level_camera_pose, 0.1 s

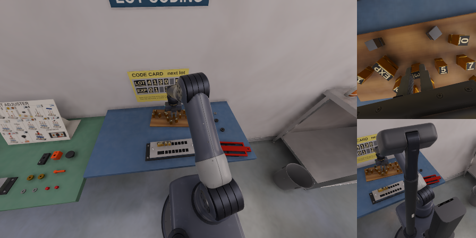R -36 674 593, 0 100 0, 99 1 11, 15. Base. Head -6 50. Camera 713, 0 77 64, 100 0 0
R491669398500600500599501511015 B500500500 E500500

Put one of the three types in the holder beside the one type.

R491667398499600500599501511000
